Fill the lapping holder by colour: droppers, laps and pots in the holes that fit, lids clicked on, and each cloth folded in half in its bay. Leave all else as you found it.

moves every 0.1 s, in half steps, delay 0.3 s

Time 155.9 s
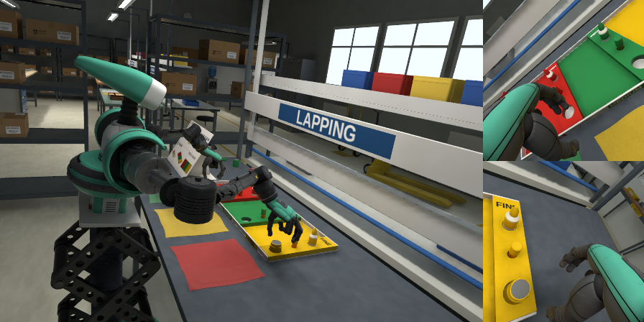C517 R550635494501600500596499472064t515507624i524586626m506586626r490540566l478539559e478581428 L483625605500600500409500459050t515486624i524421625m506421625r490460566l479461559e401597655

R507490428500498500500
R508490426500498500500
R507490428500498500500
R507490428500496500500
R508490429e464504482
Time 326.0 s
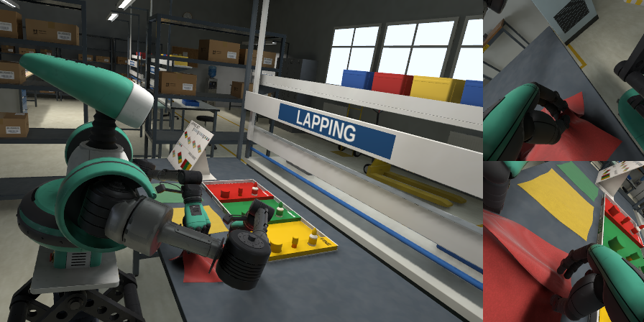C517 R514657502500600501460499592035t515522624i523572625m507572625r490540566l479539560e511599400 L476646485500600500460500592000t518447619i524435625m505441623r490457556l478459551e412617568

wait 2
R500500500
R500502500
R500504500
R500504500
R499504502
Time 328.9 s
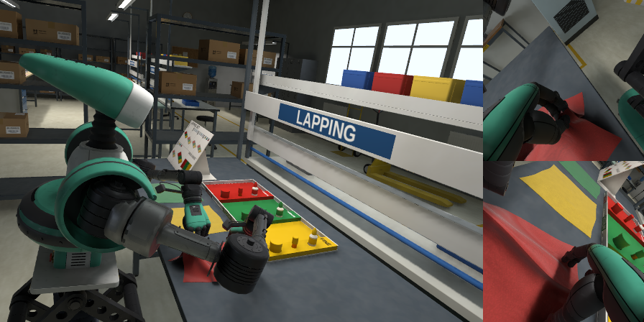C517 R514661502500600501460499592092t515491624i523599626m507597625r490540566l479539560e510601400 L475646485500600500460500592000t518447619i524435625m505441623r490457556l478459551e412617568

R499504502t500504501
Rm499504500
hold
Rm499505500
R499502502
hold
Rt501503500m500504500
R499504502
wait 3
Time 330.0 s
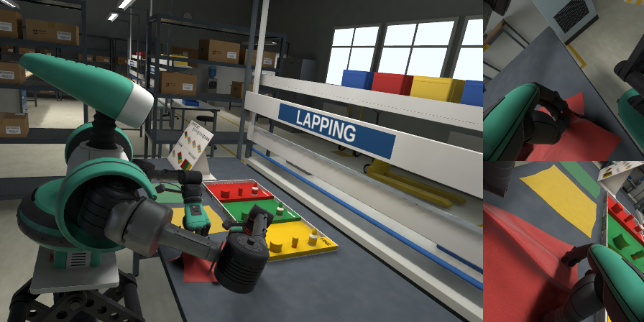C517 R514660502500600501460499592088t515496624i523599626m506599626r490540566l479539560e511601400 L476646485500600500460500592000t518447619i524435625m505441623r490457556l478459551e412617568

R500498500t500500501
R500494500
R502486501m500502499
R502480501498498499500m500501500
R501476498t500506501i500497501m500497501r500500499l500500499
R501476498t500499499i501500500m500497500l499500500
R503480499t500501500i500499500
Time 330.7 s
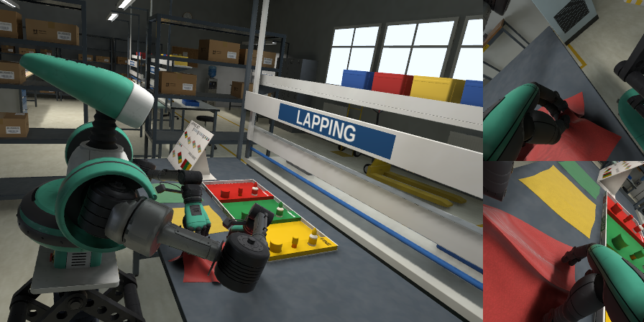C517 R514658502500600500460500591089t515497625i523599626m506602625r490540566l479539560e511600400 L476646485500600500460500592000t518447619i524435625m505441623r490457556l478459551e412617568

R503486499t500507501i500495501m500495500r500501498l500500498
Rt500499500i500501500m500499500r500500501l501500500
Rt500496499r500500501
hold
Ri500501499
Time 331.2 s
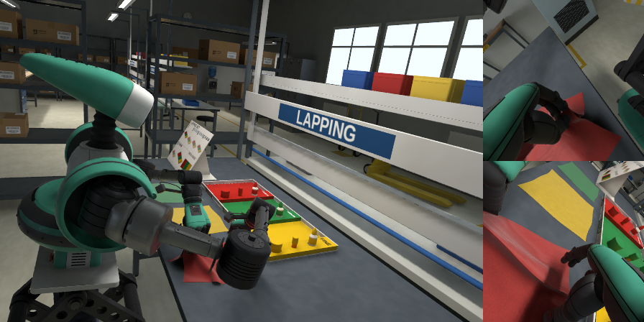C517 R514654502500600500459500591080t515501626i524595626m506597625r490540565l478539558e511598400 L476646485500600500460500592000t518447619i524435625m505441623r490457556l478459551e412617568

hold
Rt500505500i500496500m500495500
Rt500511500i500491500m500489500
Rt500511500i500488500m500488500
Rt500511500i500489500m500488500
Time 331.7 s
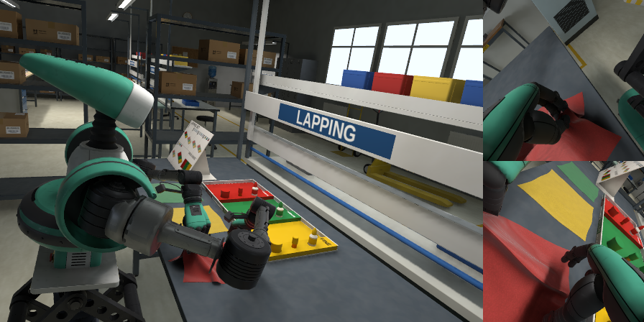C517 R514654502500600500459500591086t515497625i524597625m506597625r490540566l479539559e511598400 L476646485500600500460500592000t518447619i524435625m505441623r490457556l478459551e412617568

Rt500511500i500488500m500488500
Rt500510500i500488500m500488500
Rt500510500i500488500m500488500
Rt500509500i500495500m500495500
Rt500508500i500494500m500495500
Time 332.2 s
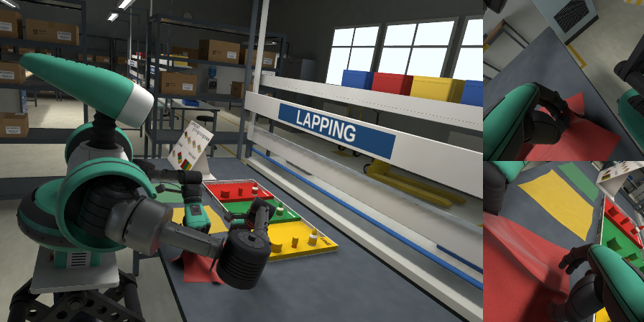C517 R514654502500600500459500591053t515512625i524581626m506580625r490540566l479539559e511598400 L476646485500600500460500592000t518447619i524435625m505441623r490457556l478459551e412617568

Rt500502499m500497499
Rt501512497i499490498m500491497r500500498l500500498
Rt500503499i500498499m500499499r499500500l500500501
Rt501511498i499495499m500496499r500500498l500500499
R501498498t499496502i500504501m501504502r500500501l500500501
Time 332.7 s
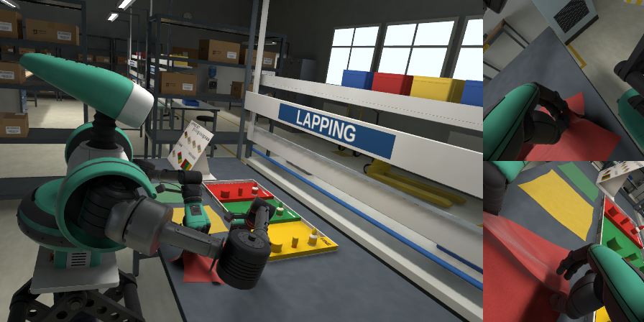C517 R514654502500600500459500591031t515523624i524569626m506569625r490540566l479539559e511598400 L476646485500600500460500592000t518447619i524435625m505441623r490457556l478459551e412617568

hold
R502498497m500503501
Rt500497500
R504498498500502500500
hold
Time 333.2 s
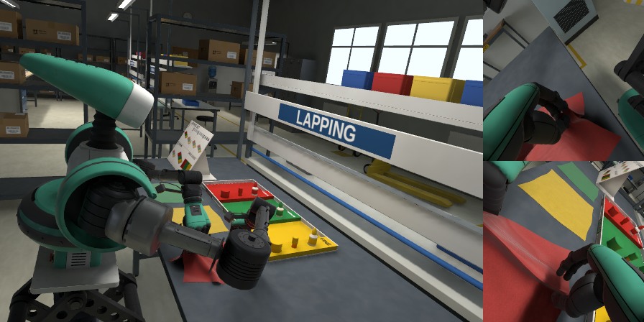C517 R515654502500600500459500591028t515526625i523569625m507569625r490540566l479539559e511598400 L476646485500600500460500592000t518447619i524435625m505441623r490457556l478459551e412617568

R503498499
R501498498
hold
R501500498
R501500498
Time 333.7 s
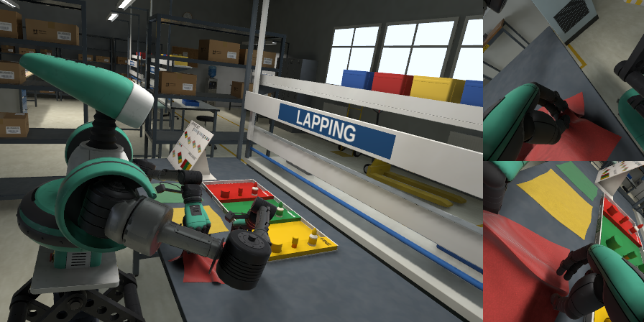C517 R515654501500600500460500592029t515525624i523569625m506569625r490540566l479539559e511598399 L476646485500600500460500592000t518447619i524435625m505441623r490457556l478459551e412617568

hold
R500502500
R500506500
R500510500
R500512500
R500514500
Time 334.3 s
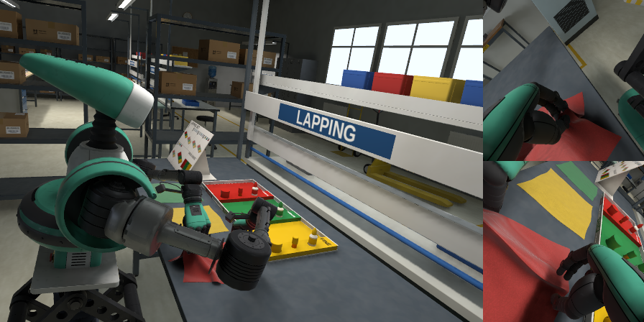C517 R516654501500600500460500592029t515524624i523569625m506569625r490540566l479539559e511598399 L476646485500600500460500592000t518447619i524435625m505441623r490457556l478459551e412617568

R500514500
R500512500
R498510499
R498508499
hold
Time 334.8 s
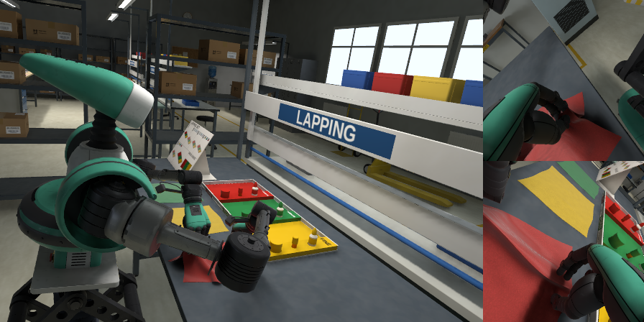C517 R516657501500600500460500592029t515524624i523569625m506569625r490540566l479539559e511600399 L476646485500600500460500592000t518447619i524435625m505441623r490457556l478459551e412617568

R500502500
hold
hold
hold
R500500500
R500502500
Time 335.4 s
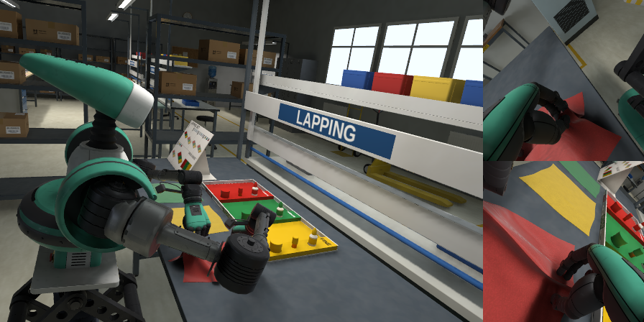C517 R516659501500600500460500592029t515524624i523569625m506569625r490540566l479539559e511601399 L476646485500600500460500592000t518447619i524435625m505441623r490457556l478459551e412617568

R500506500
R500506500
R500506500
R500506500
R500506500
R500508500
hold
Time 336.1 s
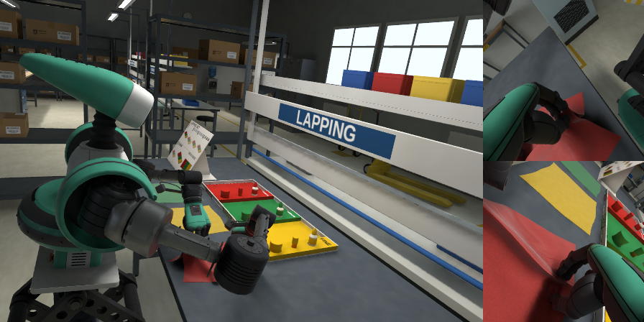C517 R516660501500600500460500592029t515524624i523569625m506569625r490540566l479539559e510601400 L476646485500600500460500592000t518447619i524435625m505441623r490457556l478459551e412617568

Rt500501500i501500500
R501506498
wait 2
Rm501500501
hold
Ri500500501
R498506499
Rt499503500i499498500m500497500
Rt499505500i500494500m500494500
Ri500494500
Rt500506500i500493500m500494500
Rt500506500i500497499
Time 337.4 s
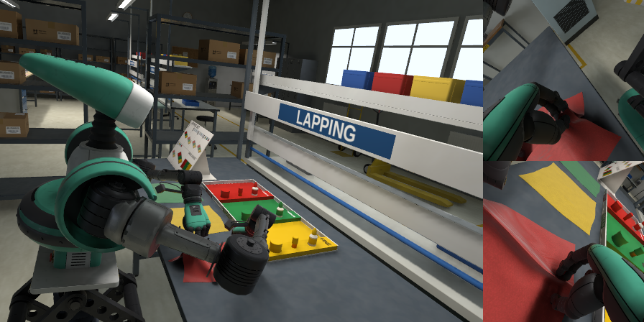C517 R516660501500600500460500592028t515524624i524568626m507567626r490540566l479539559e510601400 L475646485500600500460500592000t518447619i524435625m505441623r490457556l478459551e412617568

Rt500505500
Rt501511497i499490498m499494498r500500499l500500499
Rt502520493i498486496m499489495r500500497l501500497
Rt503520492i498487496m499489495
Rt501509497i499492498m500495498r500500497
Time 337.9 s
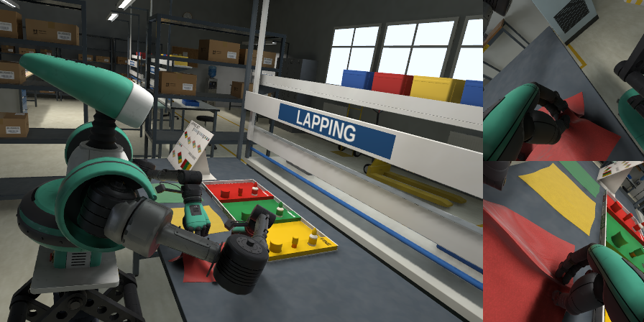C517 R515660501500600500460500592016t515531625i524564625m507561626r490540566l479539559e510601400 L475646485500600500460500592000t518447619i524435625m505441623r490457556l478459551e412617568

Rt500501500i499496499m500499500r500500497l501501497
R502506497t500499501i500498500
Rt499498501m500500501r500500497
Rt499497501i500499500l500500498
Rt499496501m500501501r500501499l499501499
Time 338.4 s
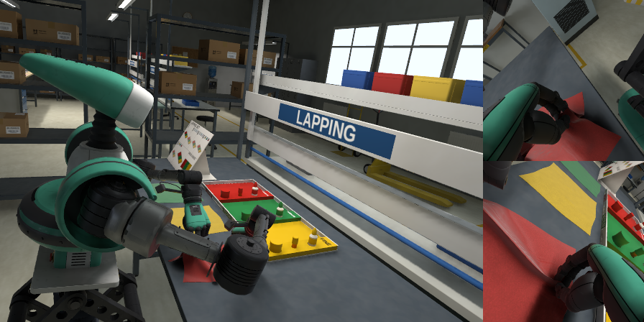C517 R515661501500600500460500592000t516542621i523555624m506554623r490540562l479539556e510601400 L475646485500600500460500592000t518447619i524435625m505441623r490457556l478459551e412617568

Rl499500500
Rt500497501i500500501r500501502l500500502
Rt500497501l501499503
Rr500500503
Rl500500502
Rr500500502l500500502
Rt500503500i500499500m500498500
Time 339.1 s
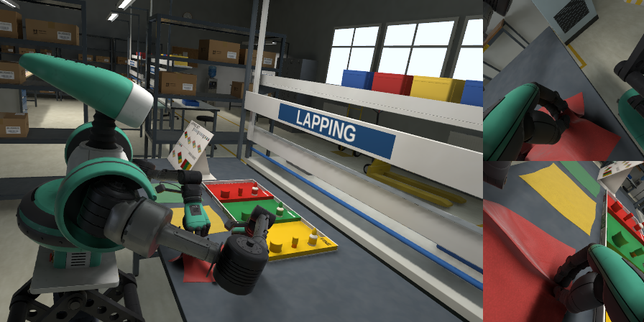C517 R515660501500600501460499592004t515536624i523555625m506555625r490541562l479539556e510601400 L475646485500600500460500592000t518447619i524435625m505441623r490457556l478459551e412617568

Rt501509497i499496498m500496498r500500499l500500499
Rt501515495i499493497m500493497r499500497l500500498
R501506498t501513495i499492497m500494497
R502506497r500500497l501501498
Rr500501497l501501498
Rt501512496l501501498
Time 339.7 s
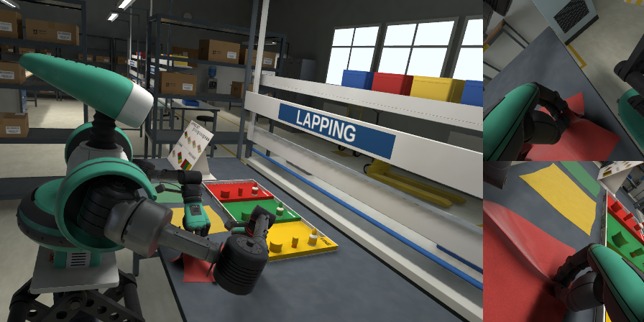C517 R515660501500600500460500592000t516540623i524554625m507553624r490541561l478540556e510602400 L475646485500600500460500592000t518447619i524435625m505441623r490457556l478459551e412617568

R500508496m499494498r500501497l500501498
Rl500500498
Ri498492497r500501498l500500498
Rt501513495m499493497l500501498
Rl500501499
hold
R500506496
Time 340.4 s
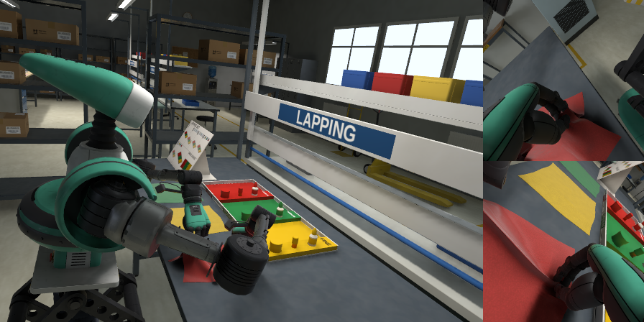C517 R516660501500600501460499592000t516540623i524554625m506552624r490542556l478542551e510602400 L475646485500600500460500592000t518447619i524435625m505441623r490457556l478459551e412617568

R501500494
R504494493 L500500500499500497500
R505486496i498492497
R504482500498500499500
R503480502
R503480502
R503478502
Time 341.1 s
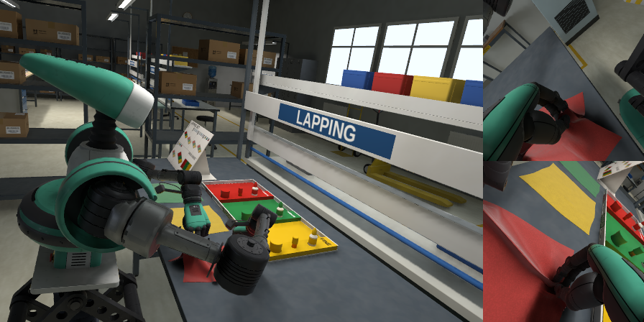C517 R516658500500600500460500592000t516540623i524553625m506552624r490543556l478542551e511601399 L476646485501600500460501592000t518447619i524435625m505441623r490457556l478459551e412617568

R503478502
R502476501
R502476501
R502474501
R502472501 L500496500
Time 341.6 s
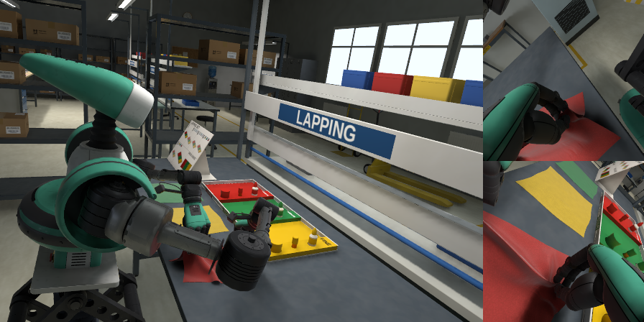C517 R517653501500600499460501592000t515541623i524553625m506552624r490543556l478542551e511599400 L476646485501600500460501592000t518447619i524435625m505441623r490457556l478459551e412617568

R500468500 L498488499
R500464500 L498476499
R500462500 L500468500
R498462499e504478500 L500462500
R500460500 L500460500
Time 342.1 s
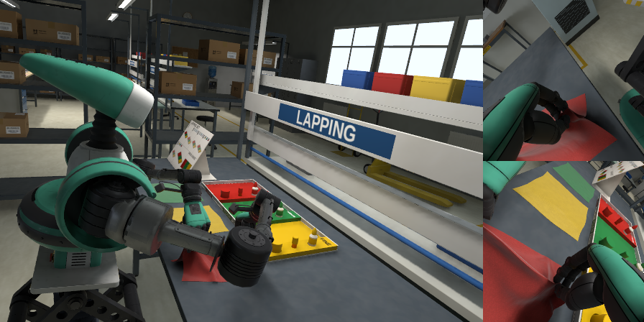C517 R518647501500600499460501592000t515541623i524553625m506552624r490543556l478542551e512596400 L475644485501600500460501592000t518447619i524435625m505441623r490457556l478459551e412616568

R500458500 L498458499
R499458502 L498458499
R498458499 L500458500
R500458500 L500460500
R500460500 L500460500
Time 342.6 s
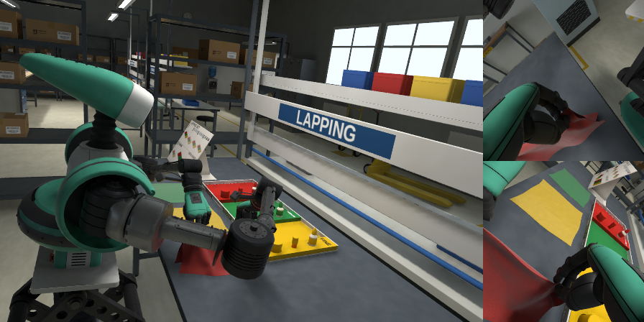C517 R518635501500600499460501592000t515541623i524553625m506552624r490543556l478542551e513591400 L475633485501600500460501592000t518447619i524435625m505441623r490457556l478459551e416613569

R499464502 L498462499
R498468499 L500466500
R500472500 L500472500
R500474500 L500476500
R500480500 L500480500
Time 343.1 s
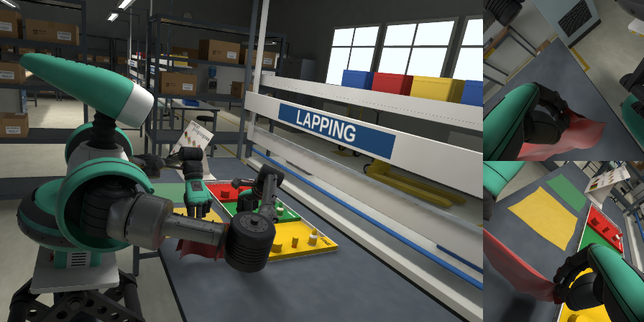C517 R517626501500600499460501592000t515541623i524553625m506552624r490543556l478542551e513588400 L475624485501600500460501592000t518447619i524435625m505441623r490457556l478459551e420610569

R500484500 L500484500502500501500
R500490500
hold
hold
L500498500
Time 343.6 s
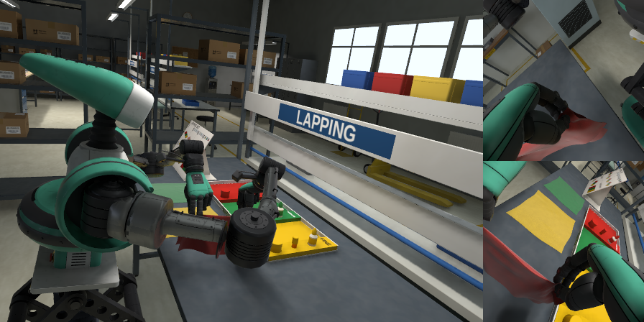C517 R517621501500600499460501592000t515541623i524553625m506552624r490543556l478542551e513586401 L475619485501600500460500591000t518447619i524435625m505441623r490457556l478459551e423608568

hold
hold
hold
hold
hold
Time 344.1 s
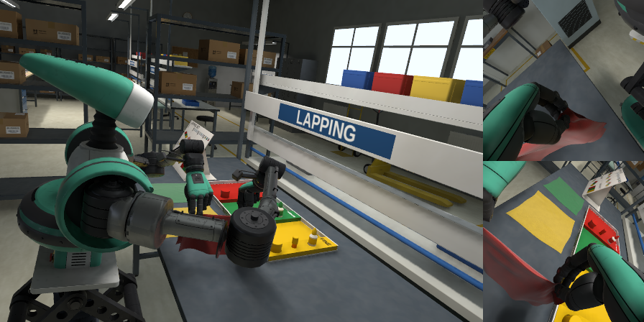C517 R518621501500600499460501592000t515541623i524553625m506552624r490543556l478542551e513586401 L475619485501600500460500591000t518447619i524435625m505441623r490457556l478459551e423608568

hold
hold
R498500499500498500500
hold
hold
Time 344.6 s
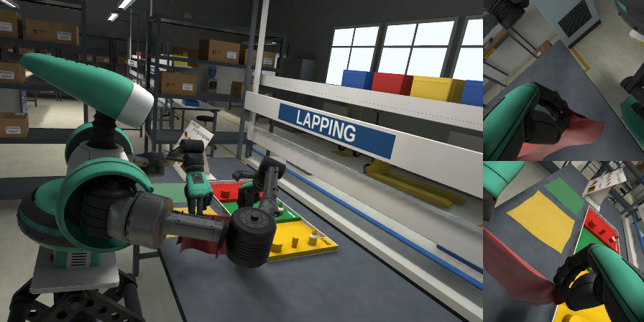C517 R518621501500600499460501592000t515541623i524553625m506552624r490543556l478542551e513586401 L475619485501600500460500591000t518447619i524435625m505441623r490457556l478459551e423608568

hold
hold
hold
hold
hold
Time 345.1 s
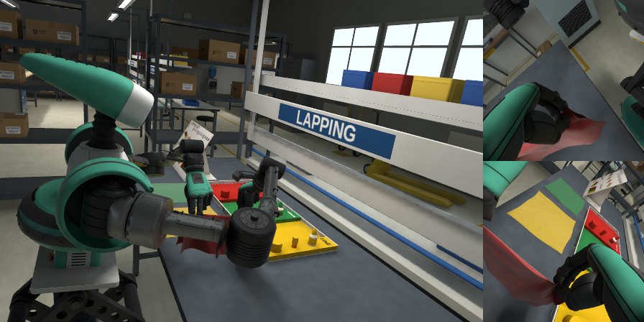C517 R517621501500600499459501591000t515541623i524553625m506552624r490543556l478542551e513586401 L475619485501600500460500591000t518447619i524435625m505441623r490457556l478459551e423608568

hold
B500503500
B500508500
B501516500
B502524501
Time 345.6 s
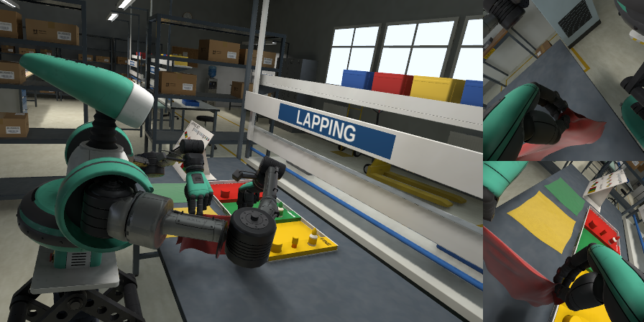C517 R517621501500600499459501591000t515541623i524553625m506552624r490543556l478542551e513586401 L475619485501600500460500591000t518447619i524435625m505441623r490457556l478459551e423608569

B502532501
B502539501
B502545501
B503550501
B503555501
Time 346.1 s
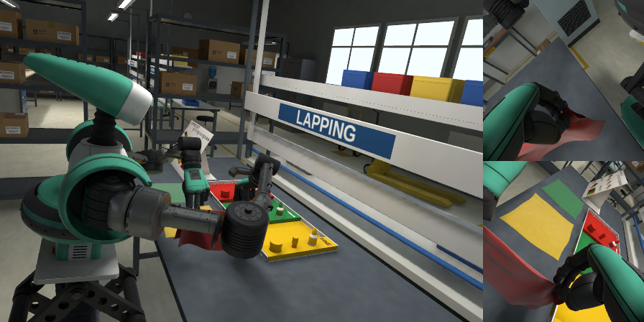C517 R513621514500600500459500591000t515541623i524553625m506552624r490543556l478542551e509586413 L471619498500600500459500591000t518447619i524435625m505441623r490457556l478459551e418608581

B504559502
B504563502
B504566502
B503569501
R499498502 B503570502
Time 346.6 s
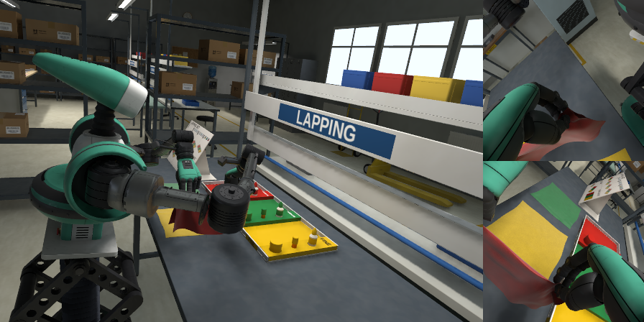C517 R502621541500600499459501591000t515541623i524553625m506552624r490543556l478542551e499586440 L461619524501600500459500591000t518447619i524435625m505441623r490457556l478459551e407608607

B504570502
B504569502
B504567502
B504565502
B504562502
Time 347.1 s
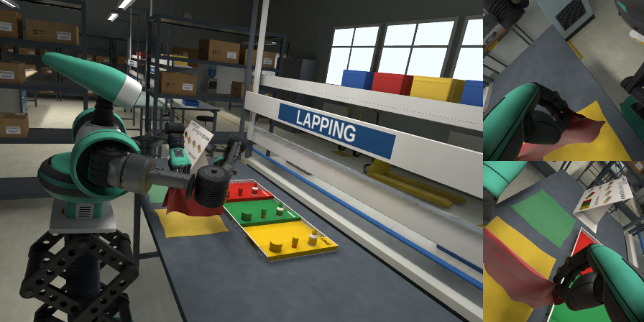C517 R489621575500600499458501591000t515541623i524553625m506552624r490543556l478542551e486586474 L447619558501600500458500591000t518447619i524435625m505441623r490457556l478459551e394608640

B503558501
B503553501
B503547501
B502542501
B501535501
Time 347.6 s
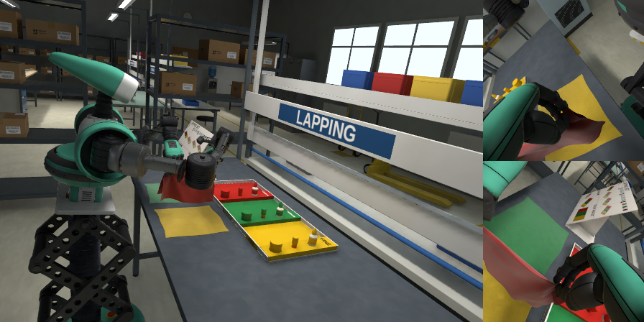C517 R477621604500600499458501591000t515541623i524553625m506552624r490543556l478542551e475586503 L436619587501600500458500591000t518447619i524435625m505441623r490457556l478459551e382608669

B501528501
B502520501
B501513500
B501507500
B505505502
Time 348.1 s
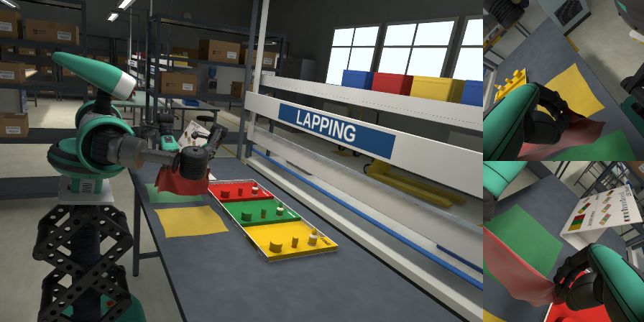C517 R471621619500600499457501590000t515541623i524553625m506552624r490543556l478542551e470586517 L429619602501600500458500591000t518447619i524435625m505441623r490457556l478459551e376608683

B513510507
B521518511
B528525515
B533529517
B536530518
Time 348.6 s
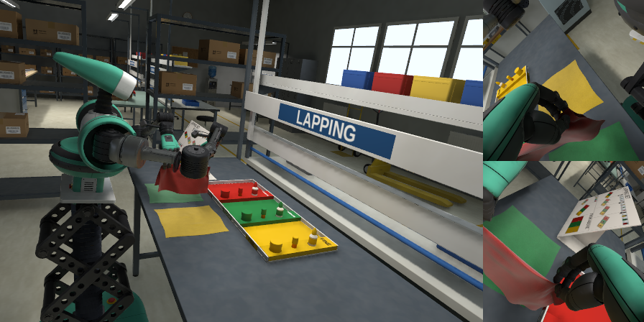C517 R472621626500600500456500590000t515541623i524553625m506552624r490543556l478542551e472586527 L430619608501600501456499590000t518447619i524435625m505441623r490457556l478459551e375608691

B534529517
B529525515
B522520512
B514512508
hold
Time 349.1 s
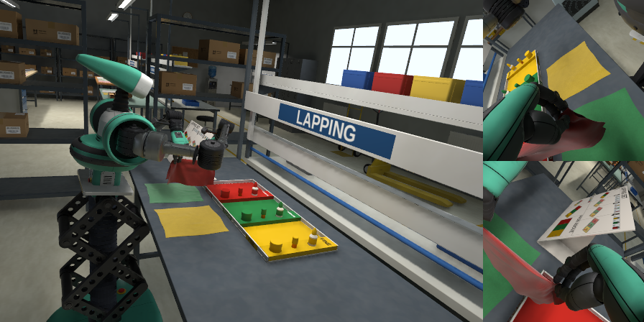C517 R478622655500600499451501587000t515541623i524553625m506552624r490543556l478542551e483586554 L437619635500600500451500587000t518447619i524435625m505441623r490457556l478459551e376608712

hold
hold
hold
hold
hold
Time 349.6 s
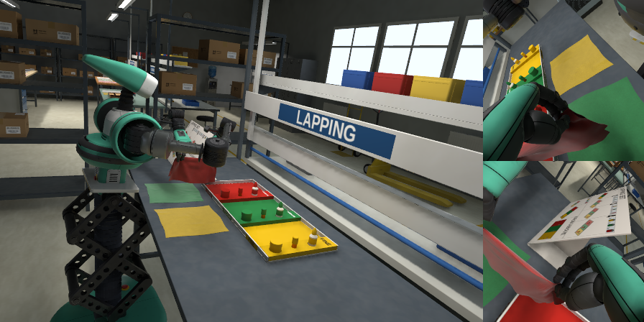C517 R478621660500600499449501586000t515541623i524553625m506552624r490543556l478542551e485586560 L438619639501600500450500586000t518447619i524435625m505441623r490457556l478459551e376608716

hold
hold
hold
hold
hold
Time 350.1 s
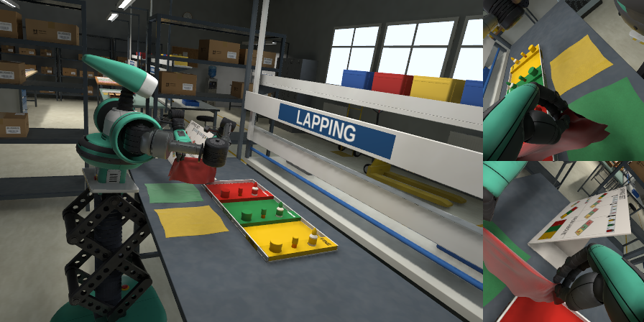C517 R478621660500600499449501586000t515541623i524553625m506552624r490543556l478542551e485586560 L438619640501600500450500586000t518447619i524435625m505441623r490457556l478459551e376608716

hold
hold
hold
hold
hold
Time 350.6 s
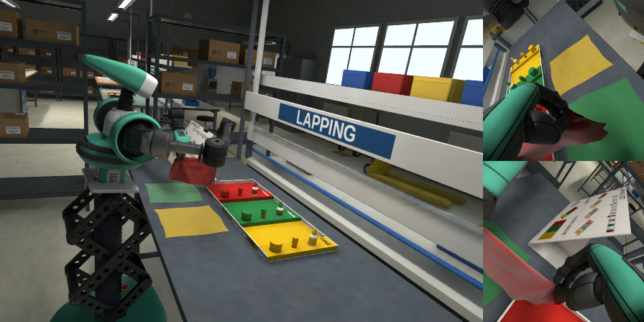C517 R478621660500600499449501586000t515541623i524553625m506552624r490543556l478542551e485586560 L438619639501600500450500586000t518447619i524435625m505441623r490457556l478459551e376608716

hold
hold
hold
hold
hold
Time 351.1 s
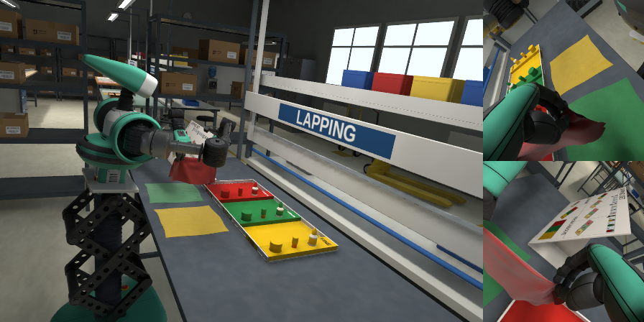C517 R478621660500600499449501586000t515541623i524553625m506552624r490543556l478542551e485586560 L438619639501600500450500586000t518447619i524435625m505441623r490457556l478459551e376608716

hold
hold
hold
hold
hold
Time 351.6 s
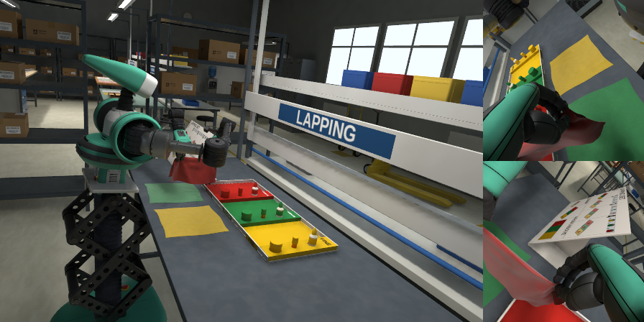C517 R478621660500600499449501586000t515541623i524553625m506552624r490543556l478542551e485586560 L438619639501600500450500586000t518447619i524435625m505441623r490457556l478459551e376608716

R505498503 L505498503
R512496507501502498500 L511496509503500499500
R523492513502504497500 L521494516504498500500
R529490519505506496500 L528494520505498499500
R536490523505508496500 L535494524507498499500
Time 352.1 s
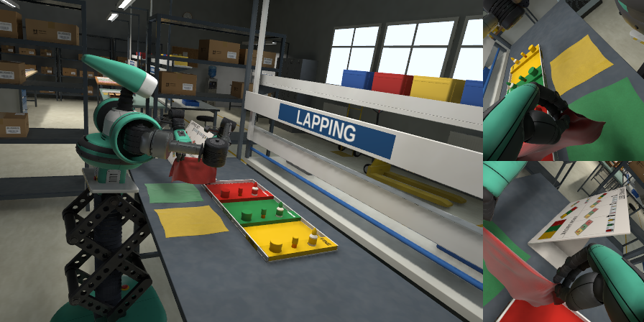C517 R479621661500600500450501587000t515541623i524553625m506552624r490543556l478542551e485586560 L439619640501600501450500586000t518447619i524435625m505441623r490457556l478459551e377608716

R542490526506508494500 L541494528508496498500
R547490527504508493500 L544494532510496499500
R546492528504508493500 L544496532510496499500
R546494528504510493500 L544496532511498497500
R546494528506510494500 L544496532511498497500
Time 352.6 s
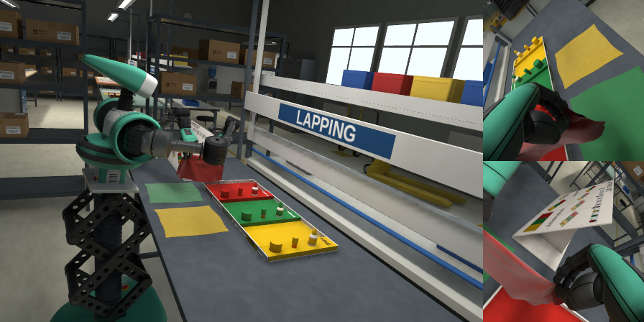C517 R489619666505600503455500589000t515541623i524553625m506552624r490543556l478542551e484585565 L448617647501600507447494585000t518447619i524435625m505441623r490457556l478459551e381605715

R544494527506508494500e496488523 L544496532511498497500
R544496527504508493500 L545498530510496499500
R543498529505510491500 L544500532510496499500
R544502527505510491500 L544500532510496499500
R546502528504508493500 L544500532511498497500
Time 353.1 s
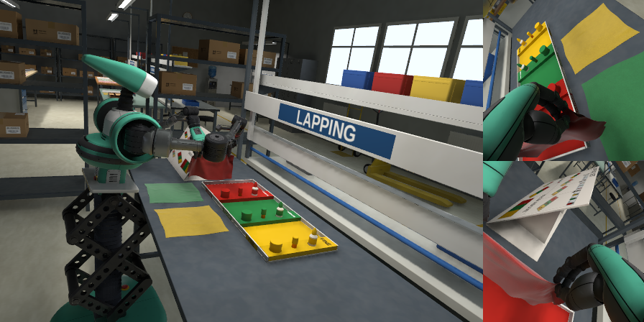C517 R501617674510599506462499593000t515541623i524553625m506552624r490543556l478542551e483583572 L459617655502599516445488583000t518447619i524435625m505441623r490457556l478459551e387602714

R545502530504508493500 L543504529513498498500
R543504529504508493500 L542506531513498498500
R544506527505510491500 L542508531511496497500
R544508527505510491500 L544508532511496497500
R543510529502508492500 L543510529512498500500m500508496
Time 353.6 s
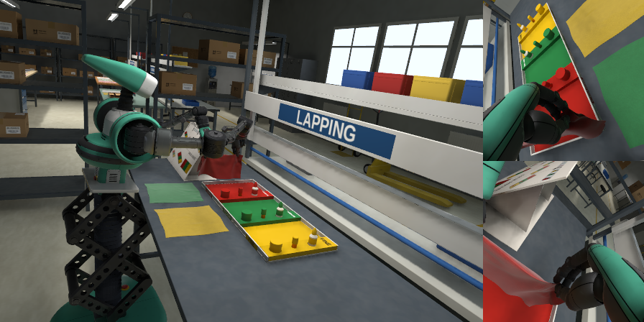C517 R512618681517598508469498595000t515541623i524553625m506552624r490543556l478542551e481582580 L470618664502597526443480580000t518447619i524435625m505441623r490457556l478459551e393600712

R538510526502508492500 L538510526510498499500
R531508522503506495500 L531508522508498498500
R523506516503506495500 L522506517508498498500
R515504511 L516504512
R509502505 L509502505
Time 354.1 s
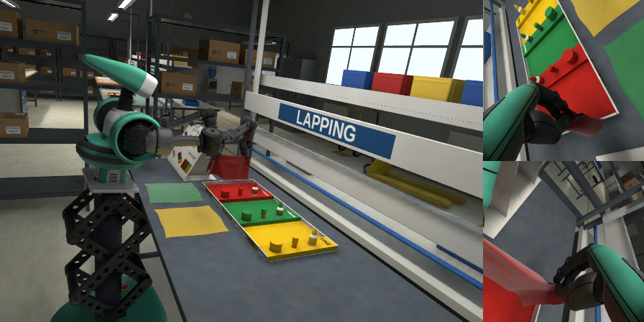C517 R523621687523597509476497597000t515541623i524553625m506552624r490543556l478542551e476582591 L480620671502594534441474576000t518447619i524435625m505441623r490457556l478459551e398598709

hold
hold
hold
hold
hold
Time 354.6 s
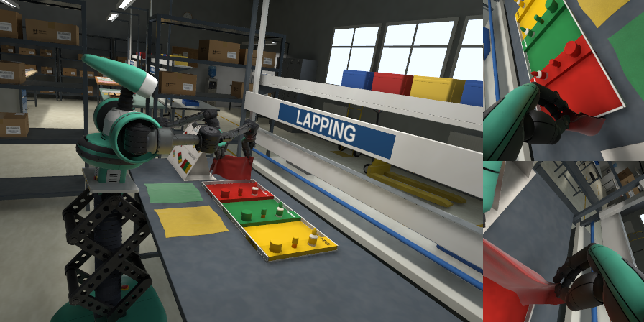C517 R525622689524597509477497597000t515541623i524553625m506552624r490543556l478542551e475582594 L483621673503593536441473576000t518447619i524435625m505441623r490457556l478459551e399597709

hold
hold
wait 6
R500502500501500498500 L499504497
R500506500501498498500 L501510494498502499500
R500510500501496498500 L502518492
